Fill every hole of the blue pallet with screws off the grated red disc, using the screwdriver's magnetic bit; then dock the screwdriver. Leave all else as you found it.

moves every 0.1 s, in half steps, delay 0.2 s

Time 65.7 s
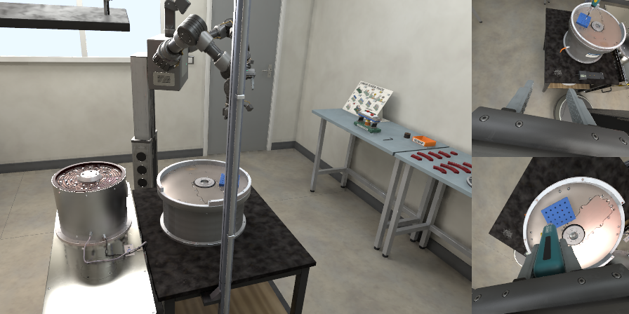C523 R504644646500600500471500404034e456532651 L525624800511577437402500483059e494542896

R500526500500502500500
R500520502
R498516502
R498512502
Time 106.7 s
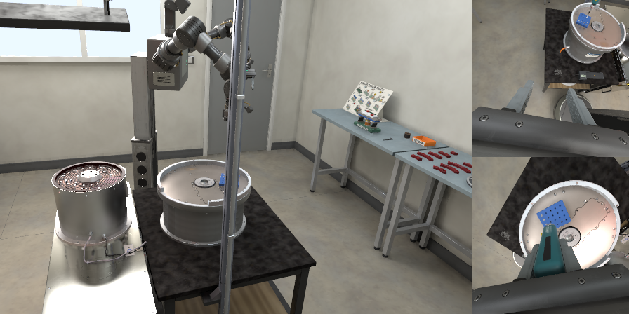C523 R504645641500600500470500405034e455534649 L525624800511577437402500483059e494542896

R498522500
R500516502
R500512502
R500510500
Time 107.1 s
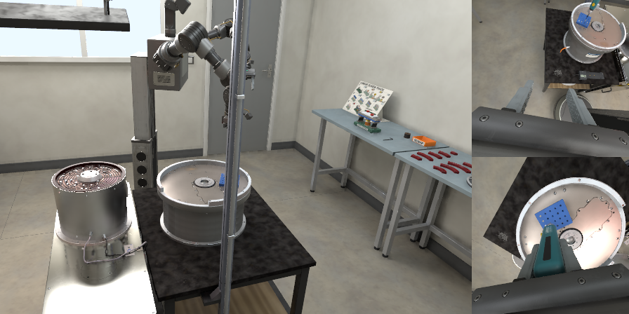C523 R504652641500600500470500405034e457538648 L525624800511577437402500483059e494542896

R500504496
R500500490
R500500486
R500498488
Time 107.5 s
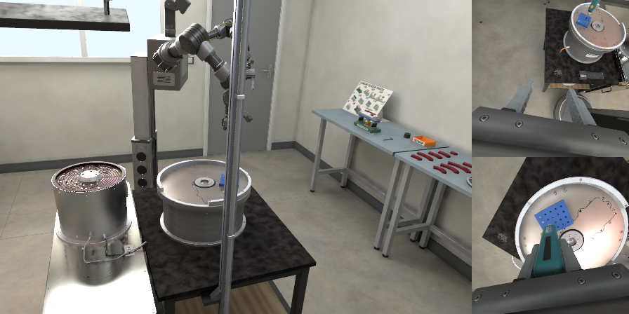C523 R504654641500600500470500405034e458540648 L525624800511577437402500483059e494542896

R500490490
R498480492
R490464492
R476450493e470464501
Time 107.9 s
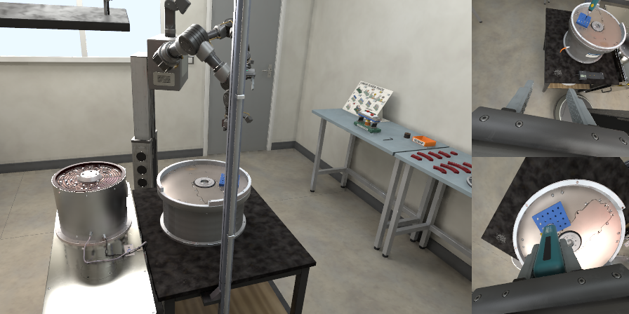C523 R504654638500600500470500405034e458540648 L525624800511577437402500483059e494542896

R449440486
R425436477
R409444473
R403452471e412464493
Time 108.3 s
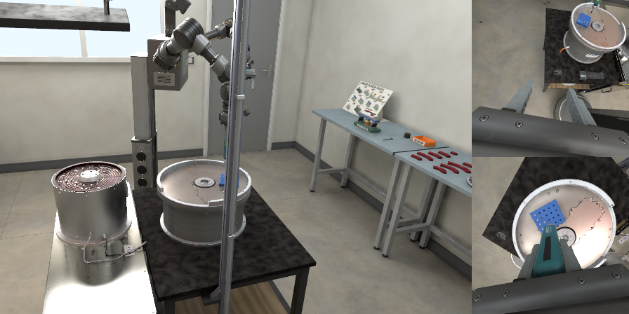C523 R499645635500600500470500405034e450534647 L525624800511577437402500483059e494542896

R399462469e414466501
R401468467e418470505
R397476467e418474507
R395482468498500502500e426476509
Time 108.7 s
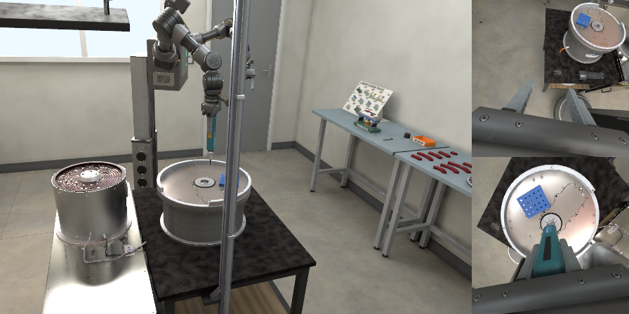C523 R479634629501600500470501405034e430526644 L524624800511577437401500483059e494542896

R391490466e430480510
R393496468e436482514
R393498472e441486516
R393496476e441486518
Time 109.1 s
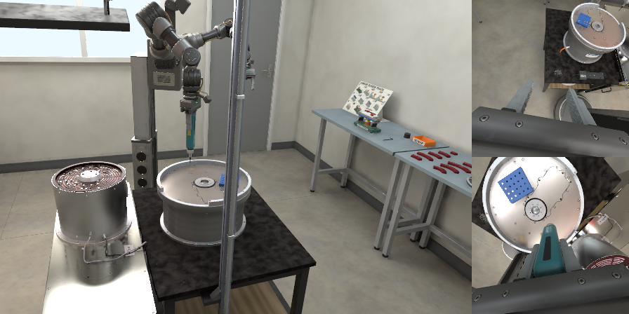C523 R456631621500600500470500405034e413521646 L525624800511577437402500483059e494542896

R391496480e443486520
R389496484e447488520
R390496488e449488522
R390496490
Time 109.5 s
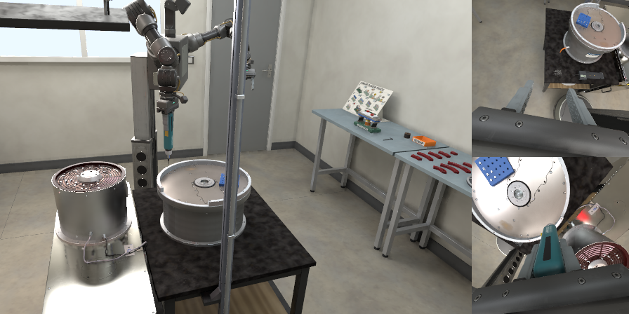C523 R433631615500600500470500405034e399518649 L525624800511577437401500483059e493542896

R390498492
R392498496
R392496496
R390496494
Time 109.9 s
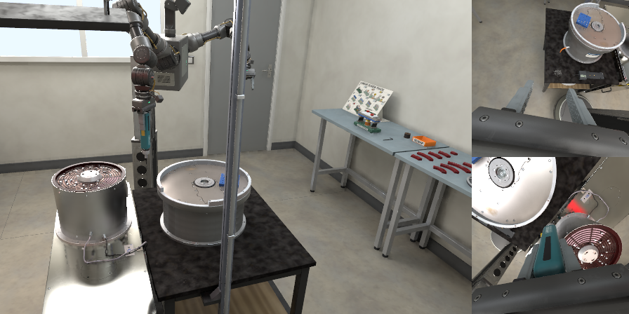C523 R409631612500600500470500405034e387516654 L525624800511577437402500483059e494542896

R390498496
R390496496
R390496494
R396498494
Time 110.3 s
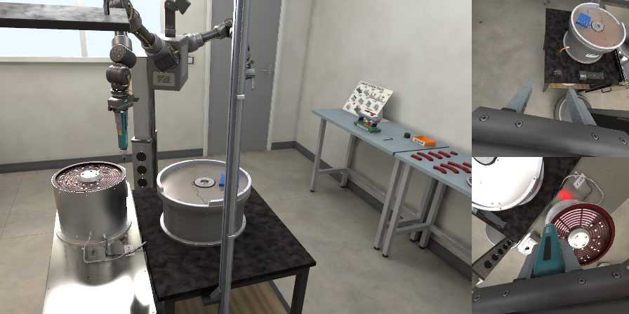C523 R385631611500600500470500405034e377517659 L525624800511577437402500483059e494542896

R416508497
R440514498
R470510499
hold
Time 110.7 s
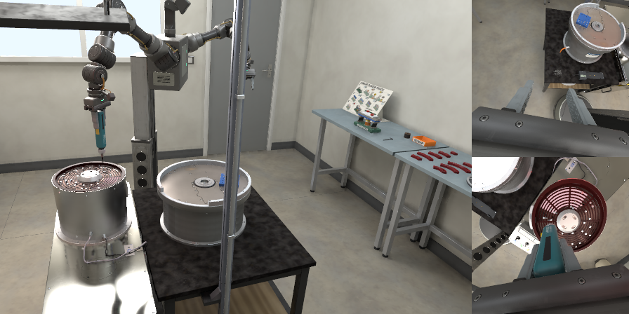C523 R363632610500600500470500405034e369520661 L525624800511577437402500483059e494542896

hold
hold
hold
hold
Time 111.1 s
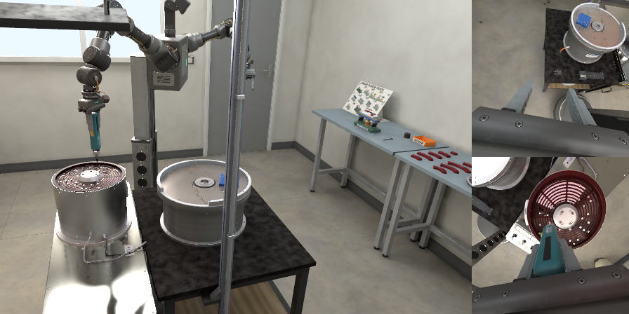C523 R359633609500600500470500405034e367522661 L525624800511577437402500483059e494542896

R500514504
R502530506e500516488
R504532506
R500524502
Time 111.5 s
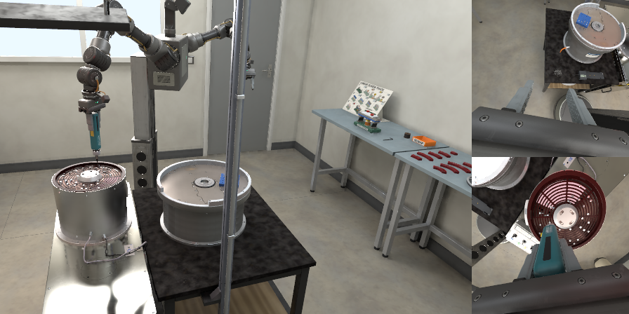C523 R359634610500600500470500405034e367522660 L525624800511577437402500483059e494542896

R500516502
R498508502
R500498502
R500488502
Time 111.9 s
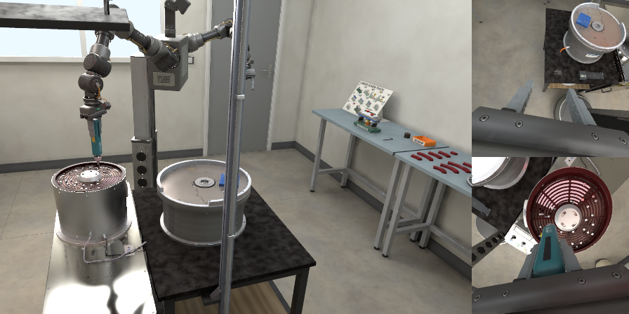C523 R360641610500600500470500405034e367526658 L525624799511577437402500483059e493542896

R500468502
R508450502
R538446503
R572456506
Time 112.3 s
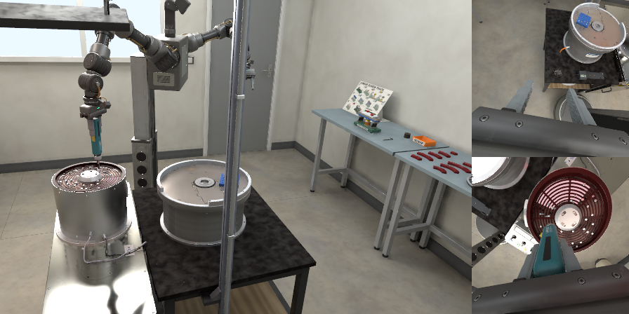C523 R360638610500600500470500405034e367524659 L525624800511577437402500483059e493542896

R598474505
R610492504
R612500504
R610500504
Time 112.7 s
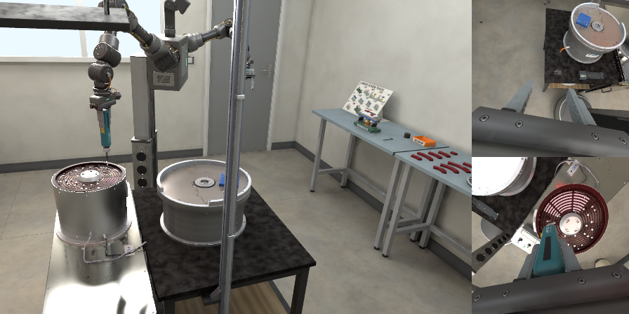C523 R373629611499600499470499405034e373517661 L524624800511577437402500483059e493542896

R606498504
R608498506
R610496508e553500478
R610496506e555502478
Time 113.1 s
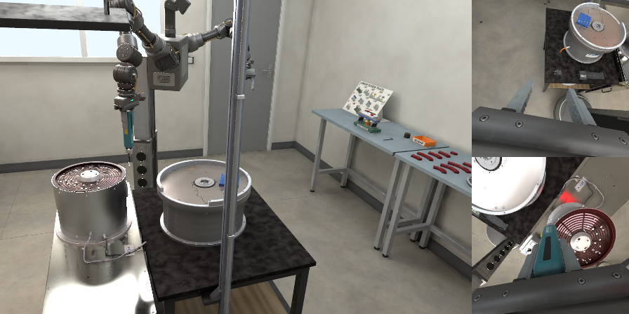C523 R397630612499600500470500405034e382515657 L525624799511577437402500483059e494542896

R608498508e551506478
R608500512e551508478
R609498516e553510478
R607498518e555512480
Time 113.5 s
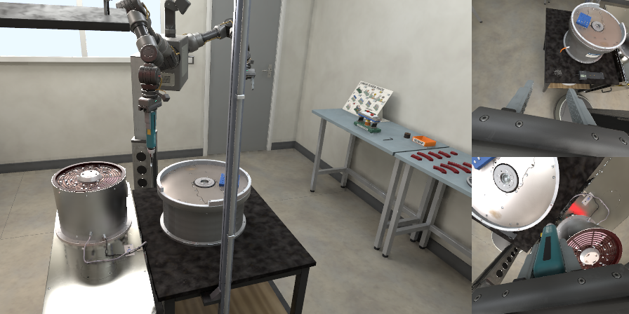C523 R421630614499600500470500405034e394516653 L525624800511577437402500483059e493542896

R607498522e559512482
R607498524e559514484
R605498528e562514486
R605498530e566514490
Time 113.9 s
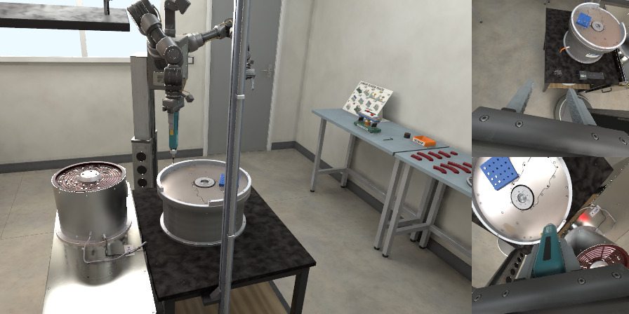C523 R444630617499600500470500405034e407518648 L525624800511577437402500483059e494542896

R605498530e570514494
R603500533e574516497
R603504533e578518501
R603510533e584520505
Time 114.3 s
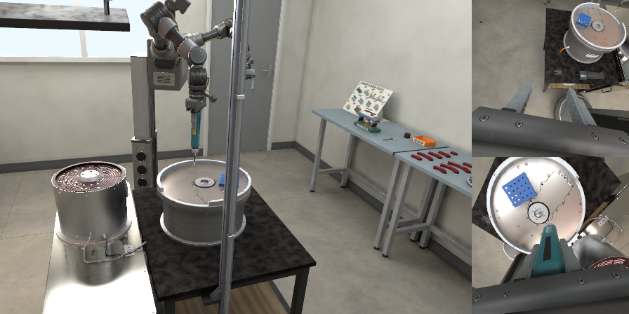C523 R467630624499600500470500405034e422521646 L525624800511577437402500483059e494542895

R601520531e586524509
R601526531e591526515
R597532529e591530519
R593534527e587532523
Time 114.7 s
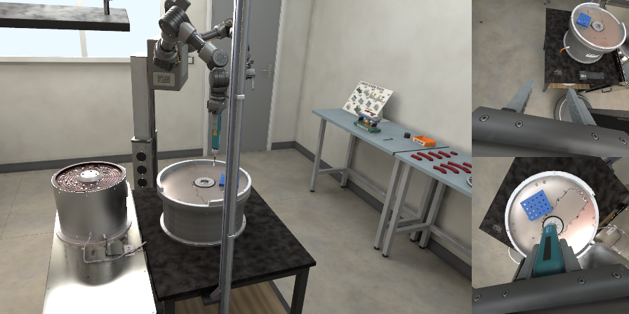C523 R490633631499600500470499405034e440526647 L525624800511577437402500483059e493542896

R571536522e569532520
R547534516e548528512
R522518507e524516505
Re506504502
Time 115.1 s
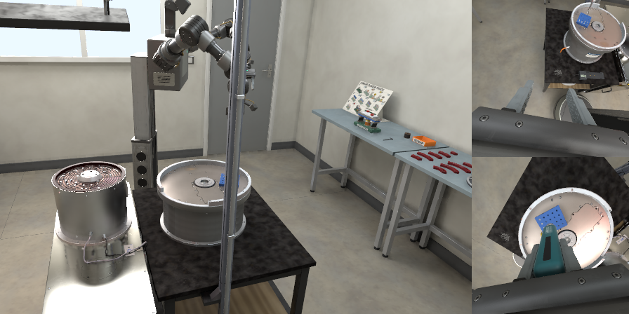C523 R509641637499600500470500405034e459533652 L525624800511577437402500483059e493542896

R498496500
hold
hold
hold
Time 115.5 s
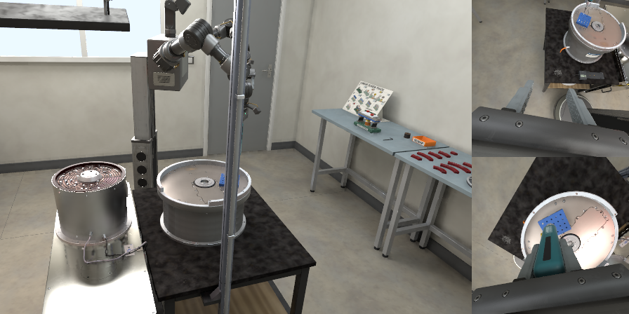C523 R512644638500600500470500405034e462535653 L525624800511577437402500483059e494542896

R500496500
R500496500
R500496500
hold
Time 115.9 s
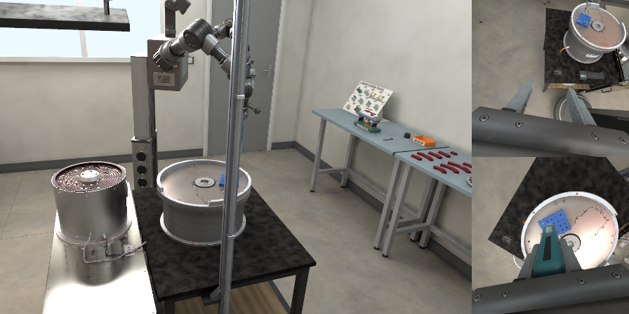C523 R512644638500600500470500405034e462535653 L525624800511577437402500483059e493542896

hold
hold
R488498512
R479498523
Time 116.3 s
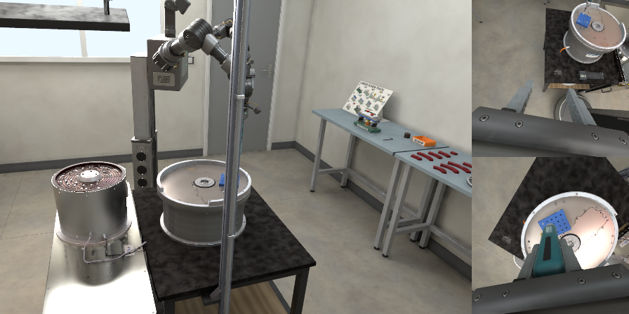C523 R512644638500600500470500405034e462535653 L525624800511577437402500483059e493542896

R483496519
hold
hold
hold
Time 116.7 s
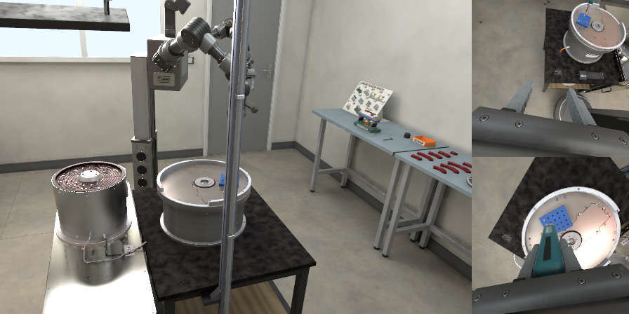C523 R509644641500600500470500405034e460534652 L525624800511577437402500483059e493542896

hold
hold
R498498500
R496498500
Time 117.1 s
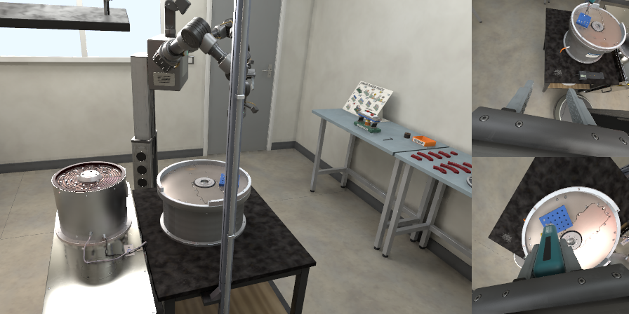C523 R510644641500600500470500405034e460534652 L525624800511577437402500483059e493542896

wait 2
R500498502
hold
R498506502
R496522502
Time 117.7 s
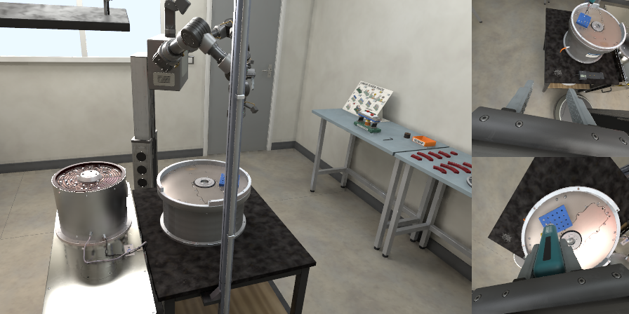C523 R509644641500600500470500405034e460534652 L525624800511577437402500483059e493542896

R498530502
R498530502
R500524502
R500518502
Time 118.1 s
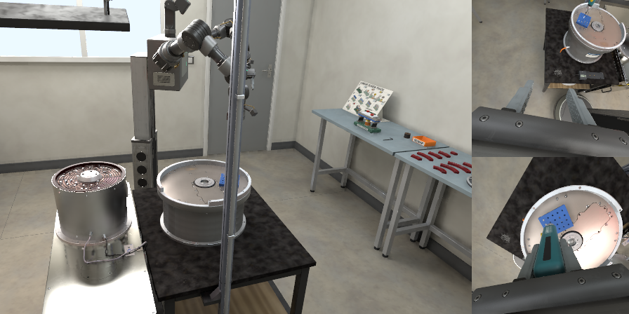C523 R509648641500600500470500405034e461537651 L525624800511577437402500483059e493542896

R500514502
R498512500
R498508498
R500502494
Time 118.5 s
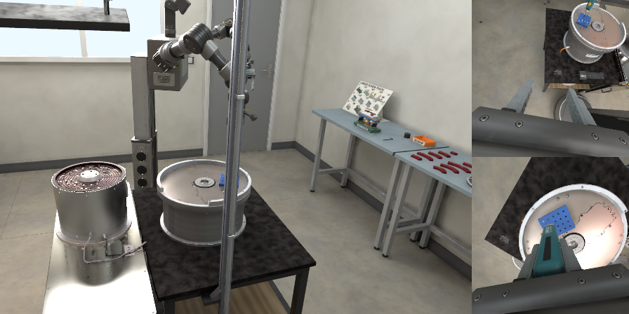C523 R509653641500600500470500405034e463540651 L525624800511577437402500483059e493542896

R502498490
R500500486
R500494488
R500486490
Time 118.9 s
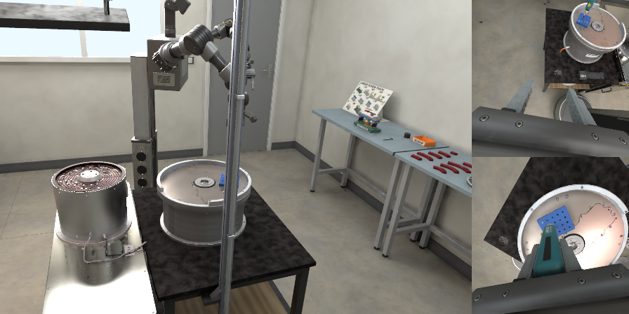C523 R509654640500600500470500405034e463541650 L525624800511577437402500483059e493542896

R496472492
R484456493
R462444489e454458494
R433438482e429452486
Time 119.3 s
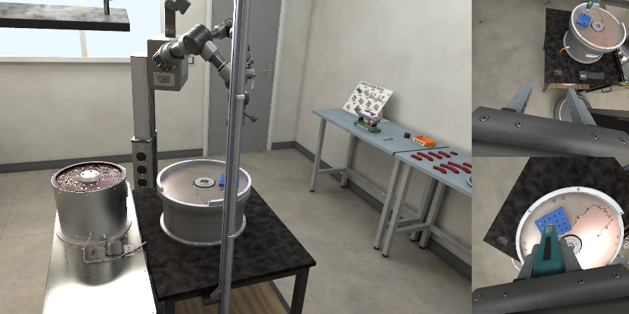C523 R509652637500600500470500405034e462540650 L525624800511577437402500483059e493542896

R413438475e411452483
R403446471e405460483
R399458471e406468487
R399466471e408472493
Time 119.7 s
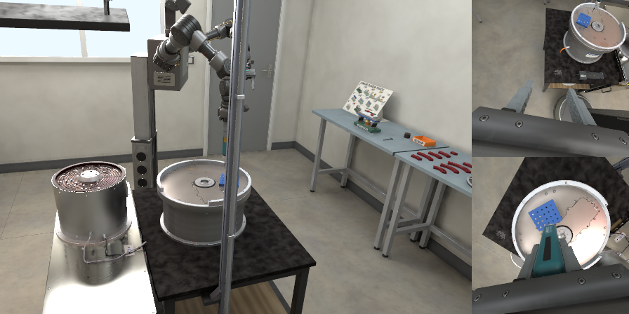C523 R497640633500600500470500405034e447531647 L525624800511577437401500483059e494542896

R395472470e410474497
R393480468e416476503
R393488468e424480507
R391494468e428482510
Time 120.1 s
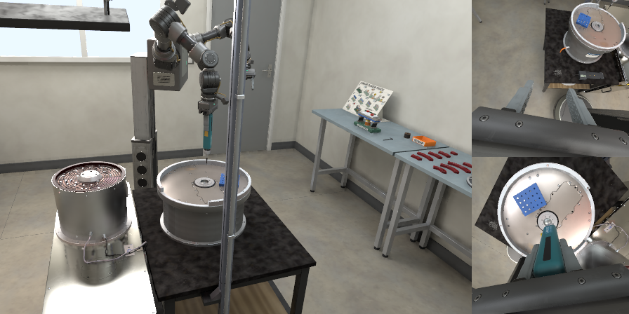C523 R475632626500600500470500405034e426524645 L525624800511577437401500483059e493542896

R391496470e432482512
R391498472e436484514
R389498476e441484518
R389498482e443486520
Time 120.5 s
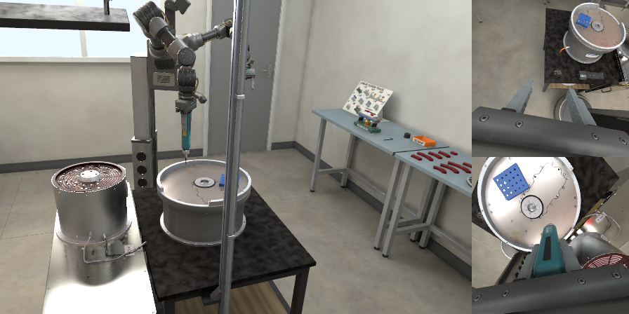C523 R452631619500600500470500405034e410520646 L525624800511577437402500483059e493542896

R390496488e443486522
R390496494e447486524
R388496498e447488526
R388496504e447490528
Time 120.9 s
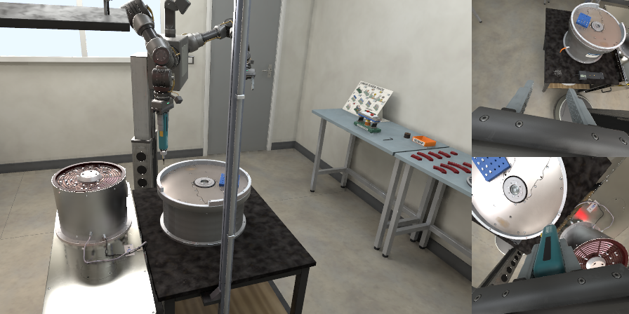C523 R428631615500600500470500405034e396518650 L525624800511577437402500483059e494542896

R390496508e449490530
R390496512e451492530
R390498514e451494530
R390498516
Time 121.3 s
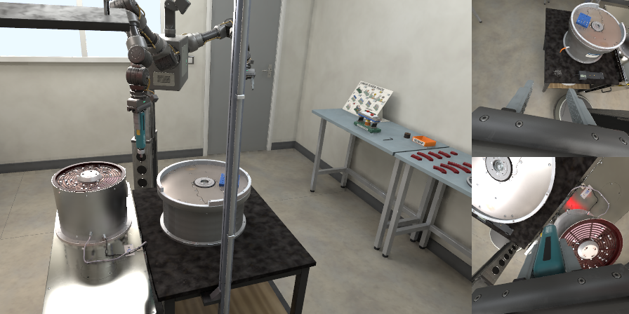C523 R403631615500600500470500405034e384515656 L525624800511577437402500483059e494542896

R388496516
R388496516
R404502513
R426512511
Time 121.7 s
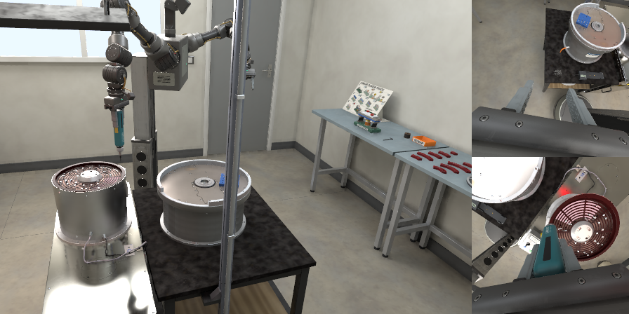C523 R379631617500600500470500405034e373515663 L525624800511577437402500483059e494542896

R456514505
R484506503
R498500500
hold
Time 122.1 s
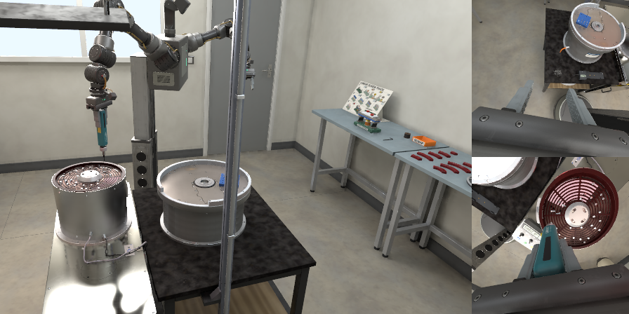C523 R363633620500600500470500405034e366517666 L524623800511577437402500483059e494542896

hold
R500512502
R498526500
R500530498
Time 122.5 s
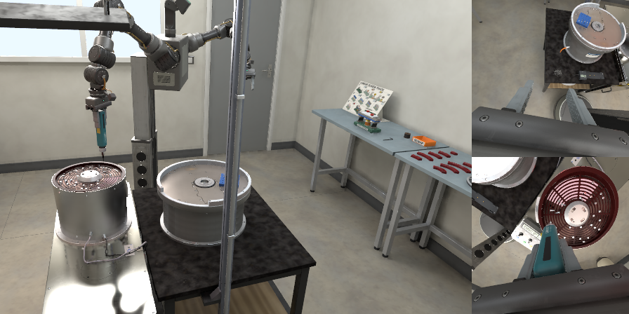C523 R363634619500600500470500405034e366517666 L525624800511577437402500483059e494542896

R500524498
R502518502
R500510502
R500498502
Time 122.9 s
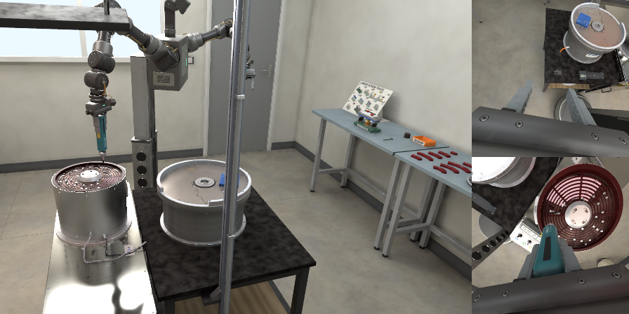C523 R362640619500600500470500405034e364522663 L525624799511577437402500483059e494542896

R500486502
R500466502
R508450500
R540450497
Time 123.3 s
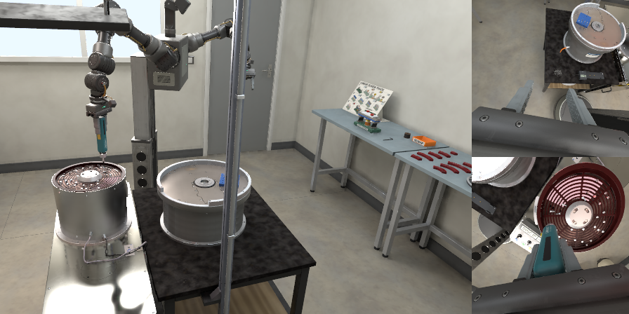C523 R362640619500600500470500405034e364522663 L525624800511577437402500483059e494542896

R574458491
R598476491
R608492486
R612500484
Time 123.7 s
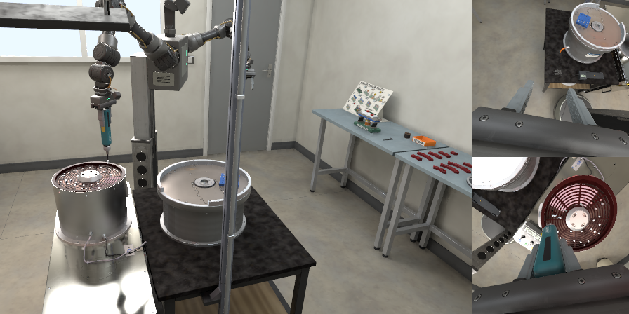C523 R370631618500600500470500405034e369515665 L524623800511577437402500483059e494542896

R610500486e553500468
R606498488e555502470
R608498490e553506470
R608498496e551508472
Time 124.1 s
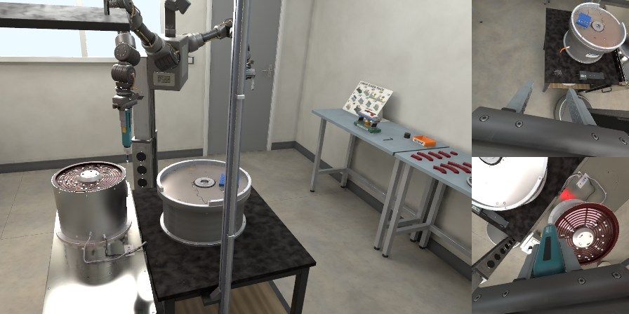C523 R394630615499600500470500405034e380514659 L525624799511577437402500483059e494542896

R610496498e553508474
R610498502e555510476
R610498506e555512476
R610498512e555512478
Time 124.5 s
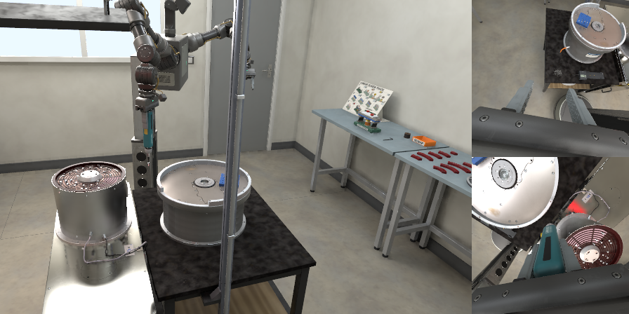C523 R418630614499600500470500405034e392515653 L525624800511577437402500483059e494542896

R609496518e557512482
R605498522e557514484
R605498528e560514486
R605498532e564514488
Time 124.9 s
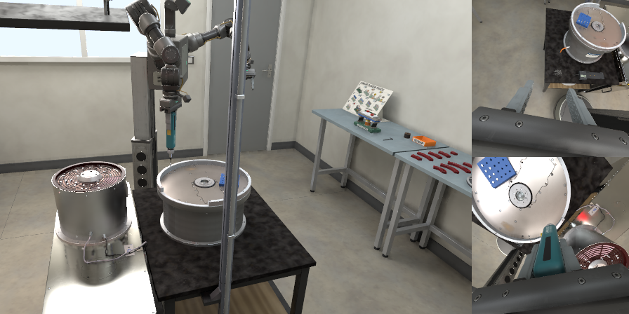C523 R442630617499600500470500405034e405518649 L525624799511577437402500483059e494542896

R605498534e568514492
R603498535e570514496
R603500537e574514499
R603504535e580516503
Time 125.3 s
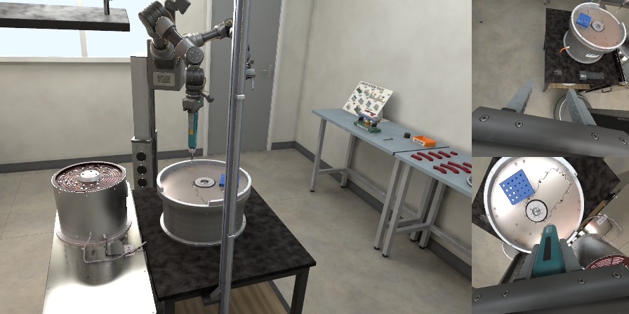C523 R464630623499600500470499405034e419521646 L525624800511577437402500483059e493542896

R603510535e584518509
R601520535e588522513
R599526535e591524519
R597532533e591528523
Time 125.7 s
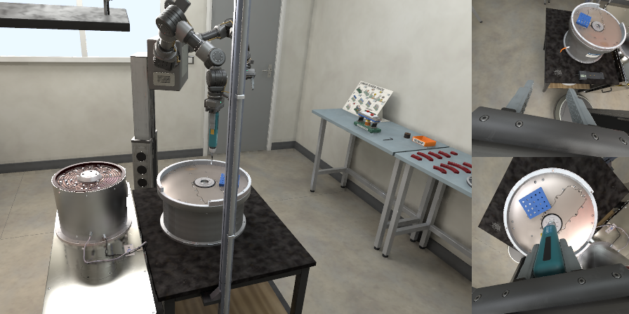C523 R487632631499600500470500405034e437525647 L525624800511577437402500483059e493542896

R593534531e587532525
R573536526e569532522
R549534516e549528514
R522520507e524518505
